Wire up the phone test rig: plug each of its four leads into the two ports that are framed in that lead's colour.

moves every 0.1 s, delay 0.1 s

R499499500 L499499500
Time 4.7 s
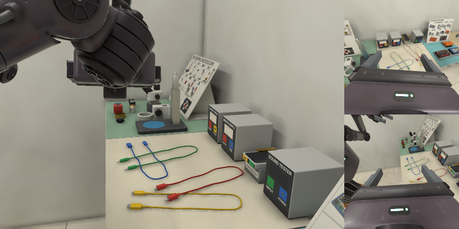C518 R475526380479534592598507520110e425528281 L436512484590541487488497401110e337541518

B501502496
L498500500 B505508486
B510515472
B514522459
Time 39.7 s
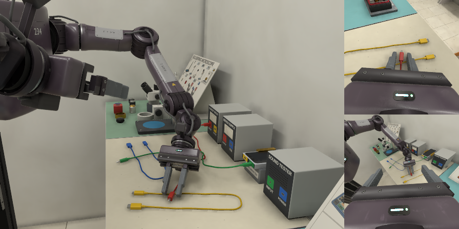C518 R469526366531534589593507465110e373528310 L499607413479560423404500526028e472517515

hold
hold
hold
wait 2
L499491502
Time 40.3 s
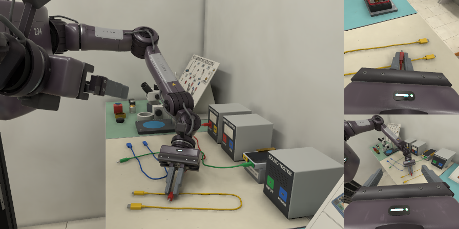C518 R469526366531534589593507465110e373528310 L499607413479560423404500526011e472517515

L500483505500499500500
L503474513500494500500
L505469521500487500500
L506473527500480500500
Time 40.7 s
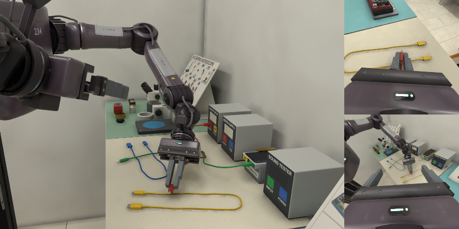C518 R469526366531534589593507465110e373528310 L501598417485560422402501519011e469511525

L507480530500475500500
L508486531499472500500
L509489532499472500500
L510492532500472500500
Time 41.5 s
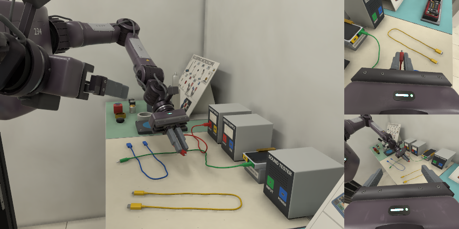C518 R469526367531534589593507465110e373528309 L509588444547560436419500441011e448510551

L512500533500471500500
L513500532500471500500
L514502531501472500500
L515503530501472499500
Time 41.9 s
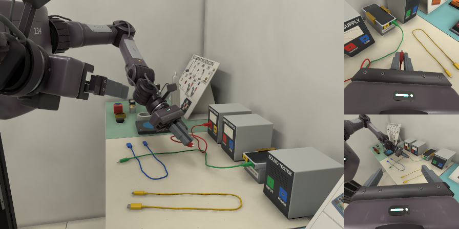C518 R469526367531534589593507465110e373528309 L513588457568560458447500415011e445512553

L515503530500472499500
L516504530500471500500e517507485
L517505530500472500500e519511480
L521506529500474500500e517519480
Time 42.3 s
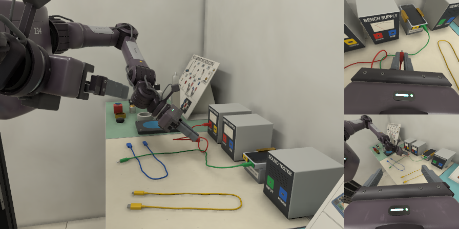C518 R469526367531534589593507465110e373528309 L520590470579560490488500401011e450514550

L524507528500477500500e514522480
L524508525500484500500
L523509520500492500500
L517506512
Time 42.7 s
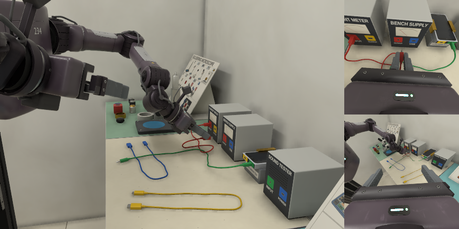C518 R469526366531534589593507465110e373528310 L530593482578560517521500402011e456521543

L511503506
L506501503
hold
hold
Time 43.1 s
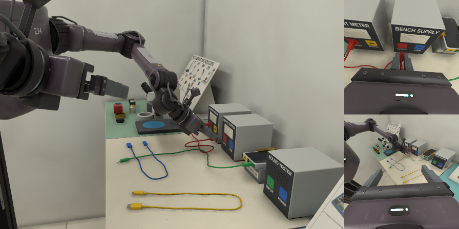C518 R469526367531534589593507465110e373528310 L536595486578560519523500403011e456521542

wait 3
L498500500
hold
hold
L499499500
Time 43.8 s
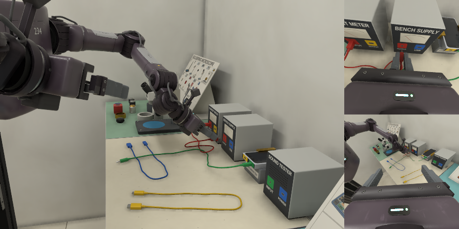C518 R469526367531534589593507465110e373528310 L536595485578560518523500403011e456521542

hold
L500499501
L502499501
L504499502
L506499502
L507499502
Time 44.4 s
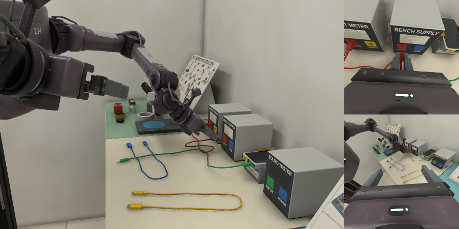C518 R469526367531534589593507465110e373528310 L537595485578560518523500403011e457521542

L507499502
L507499502
L507500503
L508499503
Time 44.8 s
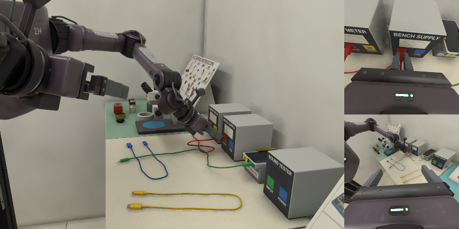C518 R469526367531534589593507465110e373528310 L540595486578560518523500403011e457520541

L510499503500500499500
L512499503
L514499504
L515499504
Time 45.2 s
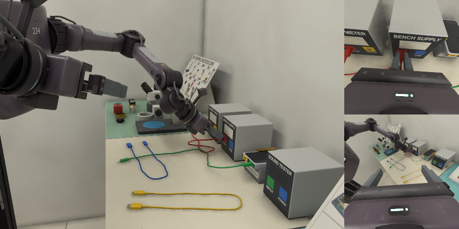C518 R468526366531534589593507465110e374528309 L542595487577561518523501403011e458520541

hold
hold
hold
L507499502
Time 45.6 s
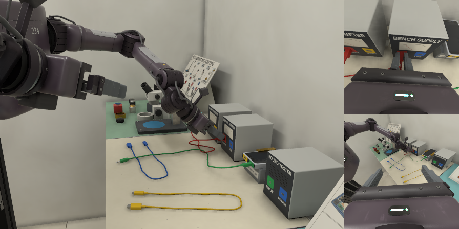C518 R468526366531534589593507465110e374528309 L542595487577562518523501403011e458520540

L502499501
L499499500
L498499500
L497499500
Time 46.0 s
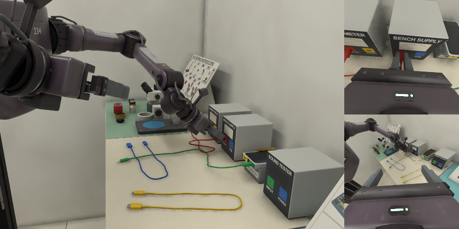C518 R469526367531534589593507465110e374528309 L542595487577560519523500403011e458520541

hold
hold
hold
L498499499500500500513
hold
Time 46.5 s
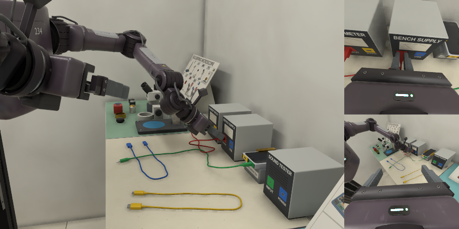C518 R469526367531534589593507465110e373528310 L542595487578560518523500403011e458520541

hold
hold
hold
hold
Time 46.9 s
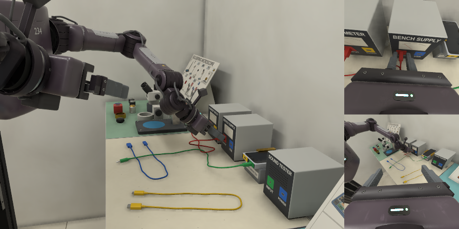C518 R469526367531534589593507465110e373528310 L542595486578560518523500403024e458520541

L499499501
L497494500
L494488498
L490481490500502500500
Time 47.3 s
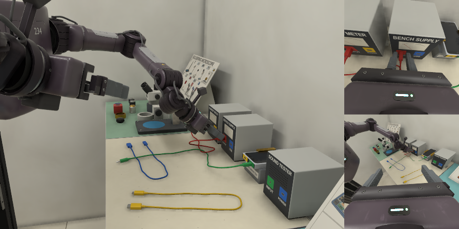C518 R469526367531534589593507465110e373528310 L541594486578560519523500403024e457520541

L487475481500506500500
L486473474500513499500
L486474469500520498504e492483511
L488475468500523498500e491481512
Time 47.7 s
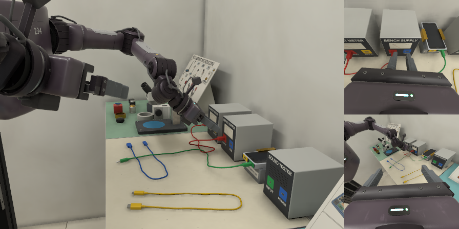C518 R469526366531534589593507465110e373528310 L536583476580559507508500400024e456518543

L489478468500523499500
L491482471499520499500
L494486476499515499500
L495490483500509499500
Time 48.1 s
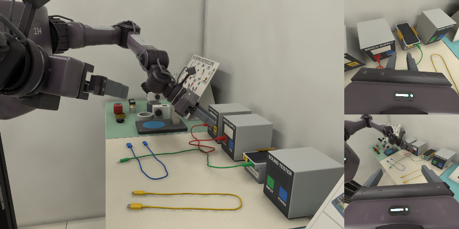C518 R469526367531534589593507465110e373528310 L532574463579558481477500403028e452512548

L497493489500504499500
L498496495
hold
hold
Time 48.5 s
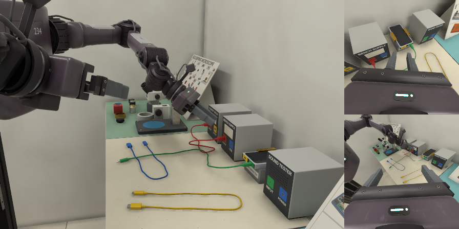C518 R469526367531534589593507465110e373528309 L531572458579557477471501404028e453511547

L499500501
L498500500
L493500495500500501500
L487501489501500503500
L479502482503499510500
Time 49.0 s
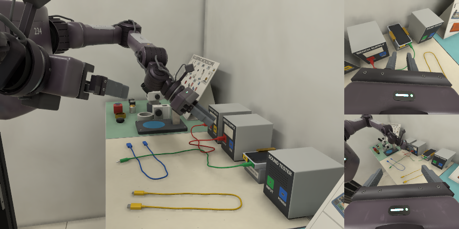C518 R469526367531534589593507465110e373528310 L528572456577559477471501404028e455511545

L473503477505497517500e531491462
L471503476507496523500e533485451
L469504476508495527500e529479446
L469504477508495528500e522471446
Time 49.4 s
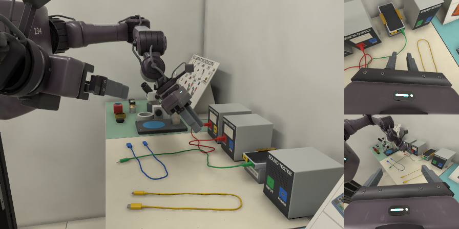C518 R469526366531534589593507465110e373528310 L518574446559579484474500403028e464507532

L469505477507495528500e515468446
L469506477507495529500e509470447
L469508478506495529500e505476447
L469509478505496528500e501481450
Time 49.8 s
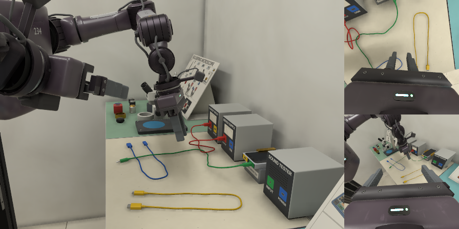C518 R469526366531534589593507465110e373528310 L505577435521598497482501402028e472494509

L469511478504496528500e499489449
L470514479504496529500e497497447
L471517480504496529500e495505446
L473520483503496528500e494516447
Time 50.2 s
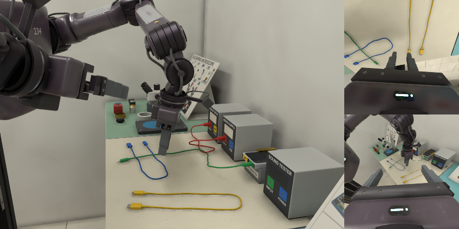C518 R469526366531534589593507465110e373528310 L491584424472596504489501401028e472490481

L474522486502496527500
L478524489501496522500
L482525491501497516500e490530465
L488521496501498510500
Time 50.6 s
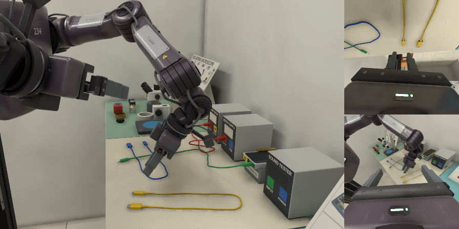C518 R469526366531534589593507465110e373528310 L482595418441581503495500400028e469502463

L492515500500499504500
hold
L498502502
hold
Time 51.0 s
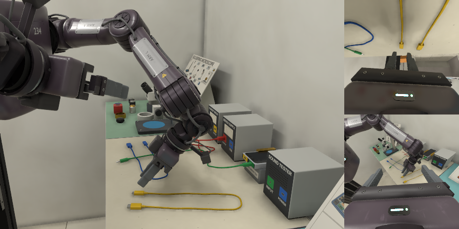C518 R469526367531534589593507465110e373528310 L480599417438579503495500400028e468506461

hold
L497504502500499500500
L495509503500498500500
L494515503499498500500
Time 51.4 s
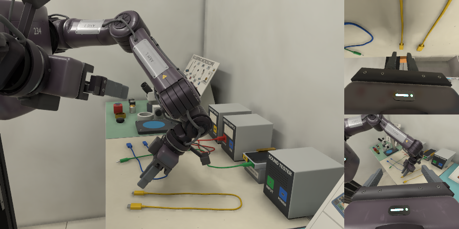C518 R469526366531534589593507465110e373528310 L480601417438579502496500400028e469506462

L496518503499498500500
L497515502
L498509501500499499500
hold
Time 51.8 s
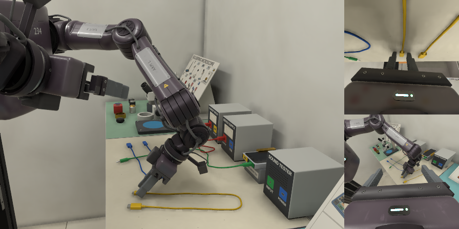C518 R469526367531534589593507465110e373528310 L479608418438579500499500400028e470511463

hold
hold
L498501501500500500472
hold
hold
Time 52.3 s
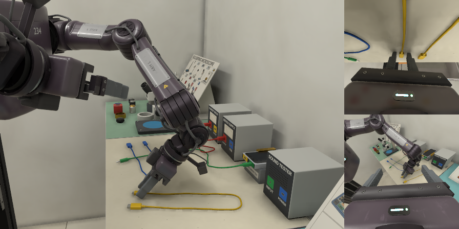C518 R469526366531534589593507465110e373528310 L479608418439579500499500400028e470512464

hold
hold
hold
hold
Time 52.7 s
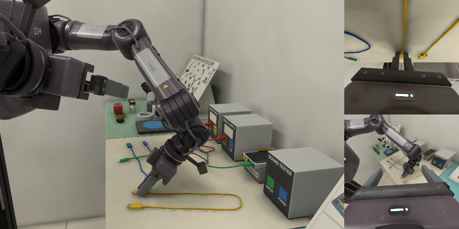C518 R469526367531534589593507465110e373528310 L479608418439579501499500400012e470512463

hold
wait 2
L499492501
L501484502500499500500
L505475504500492500500
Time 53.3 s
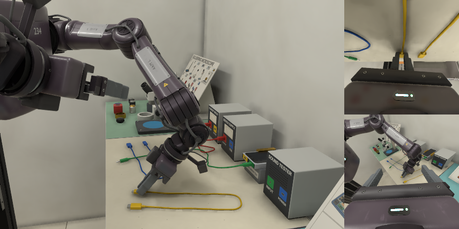C518 R469526366531534589593507465110e373528310 L479606418439579500499500400012e470511464

L507471506500485500500
L509475508500478500500
L509481508500474501500
L510485508499473501500
